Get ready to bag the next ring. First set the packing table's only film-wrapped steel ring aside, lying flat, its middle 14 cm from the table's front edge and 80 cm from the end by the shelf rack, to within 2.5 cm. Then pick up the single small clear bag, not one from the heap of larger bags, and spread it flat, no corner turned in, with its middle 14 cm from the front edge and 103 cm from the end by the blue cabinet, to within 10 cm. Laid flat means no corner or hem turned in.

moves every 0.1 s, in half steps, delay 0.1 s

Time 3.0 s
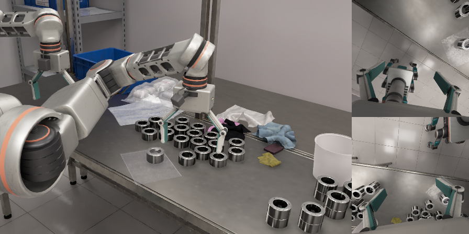C524 R514624476500600500405500531144e449591520 L401621544500600500595500469144e318566554

hold
R500494500 L500494500
R500484498502500500500e497482492 L500482498502500500500e496472485
R498468498e492466485 L499466496e494450473
R499454496502500498500e487452478 L499450496502500498500e491432462
R499444496e485446478 L499442496e493432463
R500446500e487448478 L500446500e495438467
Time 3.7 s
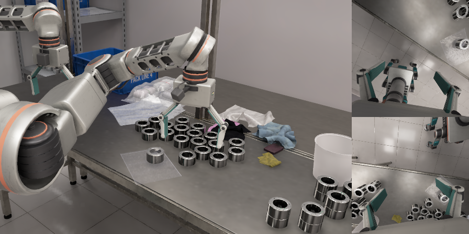C524 R514618476500600501405500531144e448585517 L401616543500600501595500469144e317558549

R500448502500500500500e489450478 L502448502500500500500e498442469
R500448500e491450479 L500448500e498442471
R500452498e491454480 L500452500e499444476
R500452500e492452483 L500452500e499444478
R501454504e492454485 L499456504e501446480
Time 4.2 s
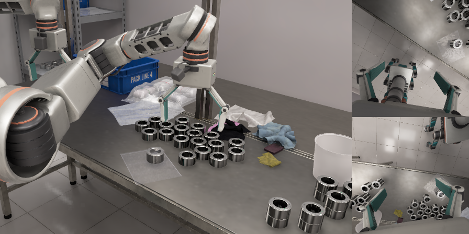C524 R514606475501600501405500531144e446573512 L401603543501600501595500469144e317544542

R502452502e494452487 L500452502e501448482
R500456500e495458489 L500458500e502454486
R500460502498500500500e495460491 L502460502498500500500e502454488
R500458502e495458493 L502458502e501452490
R500454502e497454493 L500456502e501450490
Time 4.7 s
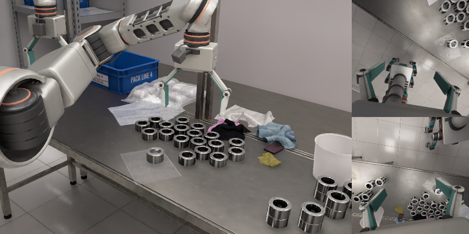C524 R514595476501600501405500531144e444563509 L401593543500600501595500469144e317532538

R500456500e499456494 L500458500e501452494
R500456502500500502500e499456496 L500458500e503452494
R502456502e501456496 L502458502e503452496
R502460502e500458498 L502460502e502454498
R500470500e498468502 L500470500e502460502
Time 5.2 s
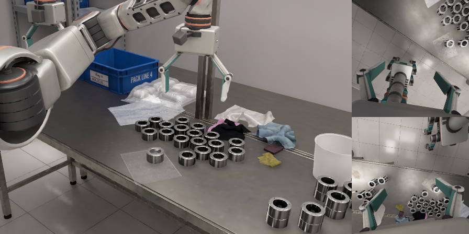C524 R514586476500600500405500531144e443552508 L401584544500600500595500469144e317521537

R500484500 L498484500e499476504
Le500490502
hold
hold
hold
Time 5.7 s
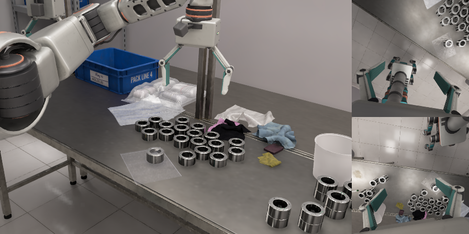C524 R514582476500600500405500531144e444548508 L401579544500600500595500469144e317516537

hold
R510498501499498494497
R521498505498494488493
R537496507497490481500
R549496511495484475497
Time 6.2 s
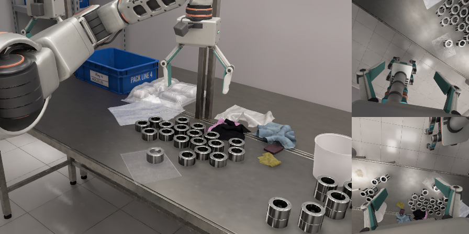C524 R516581477503600500405503530137e444550508 L401579544500600500595500469144e317516537

R556494516492480471500
R560492521491478466497
R557488526491476466500
R552488530488474468497
R546486533488472470500
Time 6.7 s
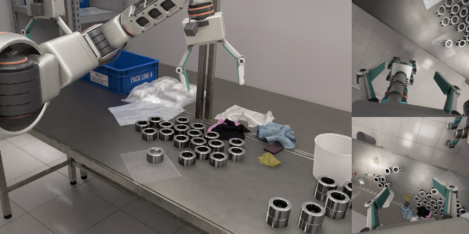C524 R527580480523597496404523516131e447564509 L401579544500600500595500469144e317516537

R543488536488472470497
R537490542488470472500
R532492545486470474497
R527494550483468475500
R521496549485470478500
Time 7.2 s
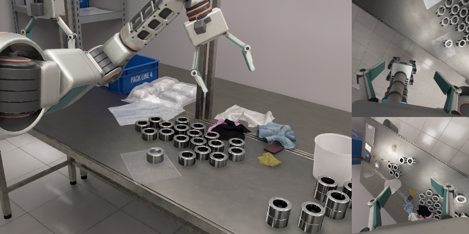C524 R537577488545589494411545492123e448579507 L401579544500600500595500469144e317516537

R513500534490480484500e512550484
R506500517e527542480
R501500504500496498500e536536477
R500500500e538528477
R503500508498494498497e527528480
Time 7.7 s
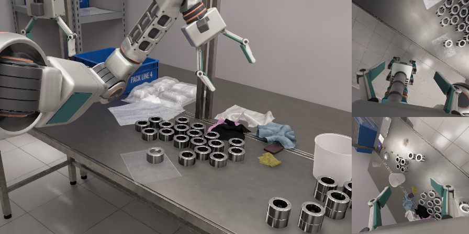C524 R540577496557582495420554474122e452590503 L401579544500600500595500469144e317516537

R506502529491484491500e515534482
R507506549486474486500e503542482
R503512561482468483496e492544485
R501516565482466483493e486544486
R495520566482464485500
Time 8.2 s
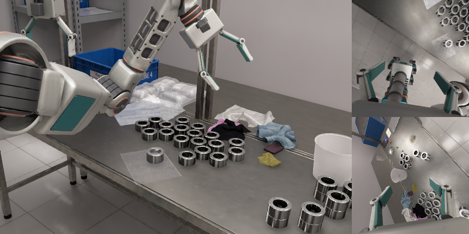C524 R541577502562578497427557462116e455598499 L401579544500600500595500469144e317516537

R490524567482464485497
R486528569480464487500
R482534568480464487497
R478540568481464489500
R472546567481462491497
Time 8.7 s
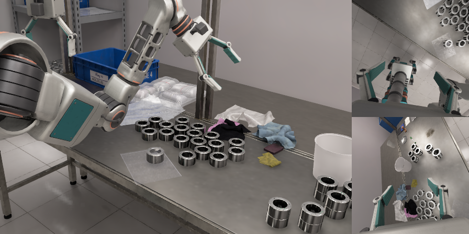C524 R540582517571571504448555435107e452608494 L401579544500600500595500469144e317516537

R469550564481462493500
R465556564479462493500
R461562563479464495500
R457568561479464495500e484544469
R452572556480464497500e482544469
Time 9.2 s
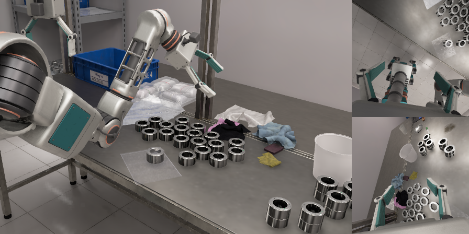C524 R532595534573567514476544414103e449619488 L401579544500600500595500469144e317516537

R448578551480464499500e478544469
R443580546480462501500e474540470
R439586544478462501500e472540468
R436590539478464501500e471540466
R433596533477464503500
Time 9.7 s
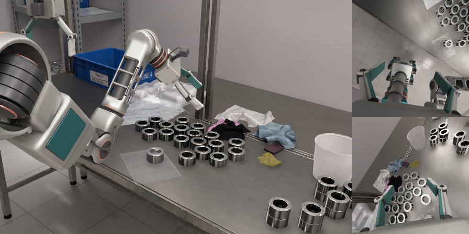C524 R520613545568570523503529404103e444628481 L401579544500600500595500469144e317516537

R430598526479464505500
R426600522479464507500
R425600516479466507500
R424600509479466507500
R425598501479468507500e474532458
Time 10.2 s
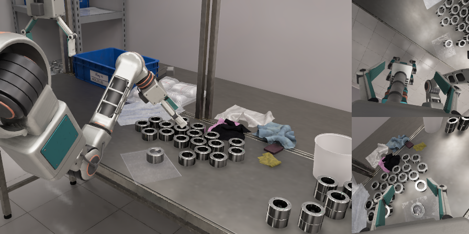C524 R504635552558576528529512405103e436637473 L401579544500600500595500469144e317516537

R430592498481470507500
R438580493483476508500
R449564493487480508500
R461546492491486507500
R475530494493490503500
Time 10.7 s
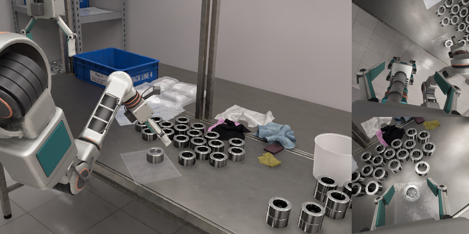C524 R488655551548583528549501413103e430643465 L401579544500600500595500469144e317516537

hold
R496506499
hold
hold
hold
R500518500
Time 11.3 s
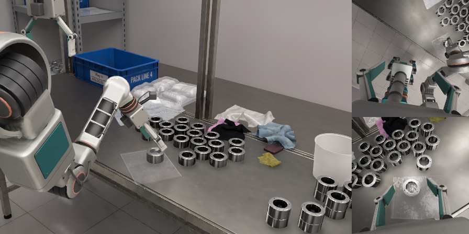C524 R485659550546585528553499415103e428644463 L401579544500600500595500469144e317516537

R500540500
R500556500
R500558500
R500550498
R500540500
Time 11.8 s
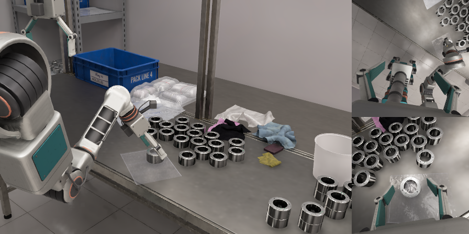C524 R485668551546585527553499415103e427645461 L401579544500600500595500469144e317516537

R500524500
hold
hold
R500500500500500500460
R500500500500500500460
R500500500500500500460
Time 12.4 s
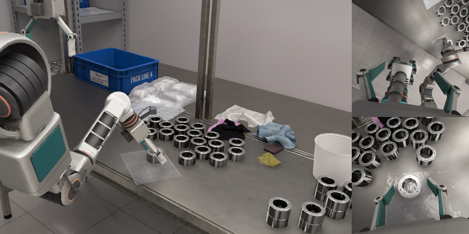C524 R485673550546585528553499415103e426646459 L401579544500600500595500469144e317516537

hold
R500500500500500500468
hold
hold
hold
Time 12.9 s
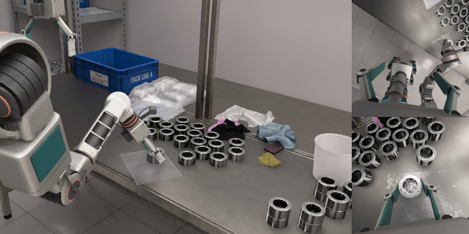C524 R485673550546585528553499415066e426646459 L401579544500600500595500469144e317516537

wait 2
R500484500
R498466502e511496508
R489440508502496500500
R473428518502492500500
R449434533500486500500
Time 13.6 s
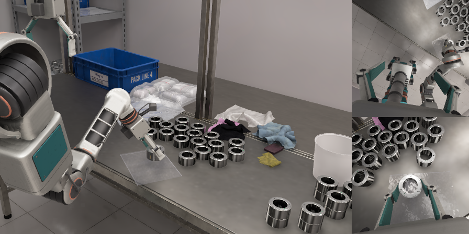C524 R485668551545585528553499415066e427646460 L401579544500600500595500469144e317516537

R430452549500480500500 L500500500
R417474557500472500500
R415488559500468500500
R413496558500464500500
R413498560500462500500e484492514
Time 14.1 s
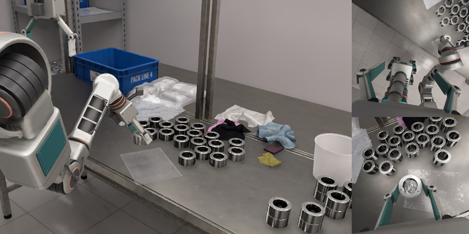C524 R470659561540585535567499426066e423642466 L401579544500600500595500469144e317516537

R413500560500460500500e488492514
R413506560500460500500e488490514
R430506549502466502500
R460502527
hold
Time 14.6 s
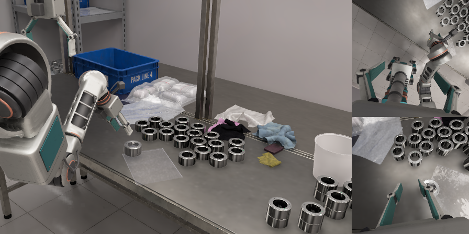C524 R451659575528585545586499448053e420640470 L401579544500600500595500469144e317516537

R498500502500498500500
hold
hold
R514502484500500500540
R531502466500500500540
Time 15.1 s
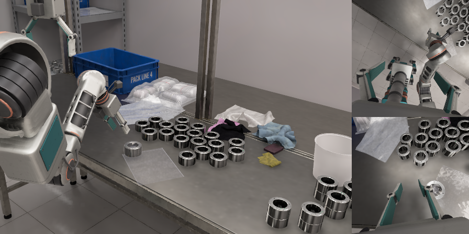C524 R449659576526585546587499452053e420640471 L401579544500600500595500469144e317516537

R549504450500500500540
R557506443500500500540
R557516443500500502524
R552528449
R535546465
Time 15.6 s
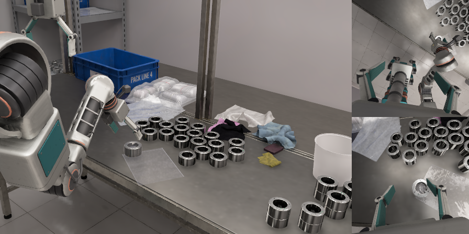C524 R459660566526585546588500452103e424644463 L401579544500600500595500469144e317516537

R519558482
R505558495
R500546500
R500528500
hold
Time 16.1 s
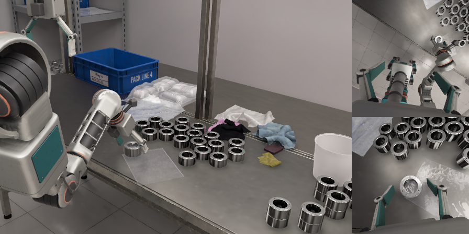C524 R463671561525585546588500452103e423647457 L401579544500600500595500469144e317516537

hold
R498500500502500500460
R500500500502500500460
R500500500500500500460
hold
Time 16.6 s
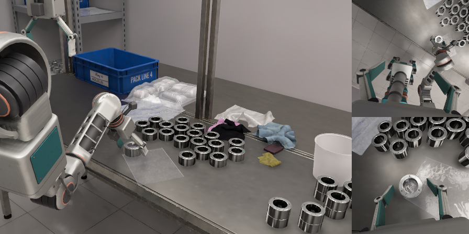C524 R463673561525585547588500452102e422648456 L401579544500600500595500469144e317516537

R500500500500500500463
hold
hold
hold
hold
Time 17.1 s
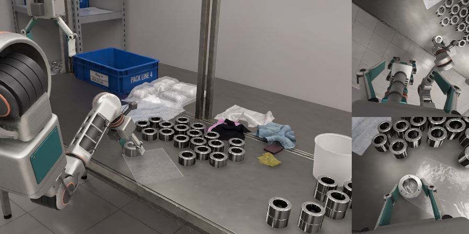C524 R463673561526585547588500452066e422648456 L401579544500600500595500469144e317516537

hold
R498480502e511498506
R493460505
R477442521500496500500
R452440538500490500500
R427456556500482500500
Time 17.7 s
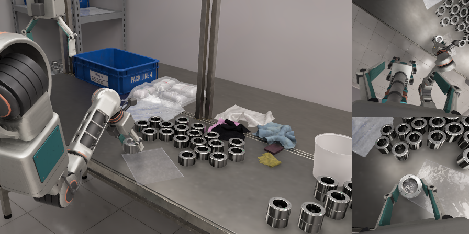C524 R462668562525585546588500452066e424647458 L401579544500600500595500469144e317516537

R416476565500476500500
R412492568500472500500
R412496568502472500500
R409496570502470500500
R409496570502470500500e482472540
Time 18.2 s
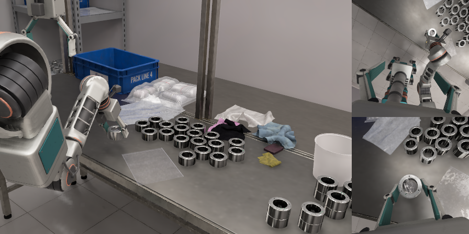C524 R444663577517585549595500468066e420641468 L401579544500600500595500469144e317516537

R407494572502468500500e500470542
R409496570502470500500e508468542
R414504567502472500500e510468542
R421516559502476500500e507470537
R441530542502480500500e503480523
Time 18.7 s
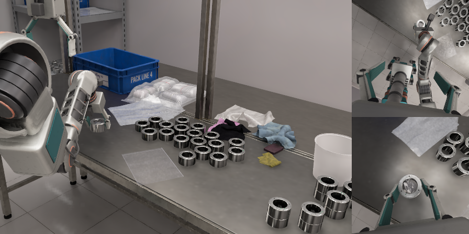C524 R424664593505585552600500491066e419634479 L401579544500600500595500469144e317516537

R464540525502486502500e499490510
R484540510502492502500e502500498
R493536505502496500528e507506495
R500522502e507506495
R500510500e505504497
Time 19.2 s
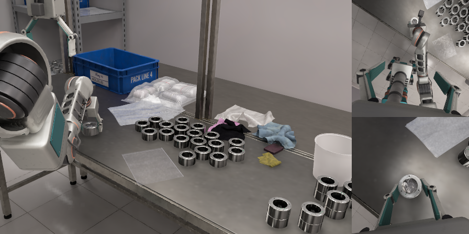C524 R415671599499585552600500501066e420631482 L401579544500600500595500469144e317516537

hold
hold
hold
hold
hold
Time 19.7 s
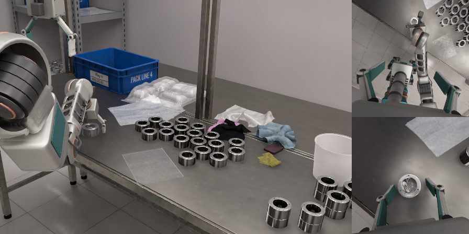C524 R415673599499585553600500502095e420631481 L401579544500600500595500469144e317516537

R500480500
R502456498
R505424495
R508408485
R519404466499496496500
R532414444500492488500
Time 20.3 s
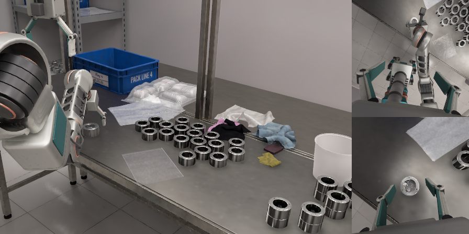C524 R416662598500585553600500502095e422631483 L401579544500600500595500469144e317516537

R547440422499488482500e549526467
R556466407497484477500
R559492399496482473500
R561508398496480469500
R561518398497480467500
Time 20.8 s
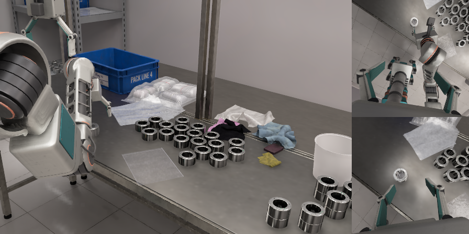C524 R426649581507584553598485511095e435636474 L401579544500600500595500469144e317516537

R563520396497478467500
R561520396497476465500
R561520396497476463500
R561520398495476461500e585506401
R563520398495476461500
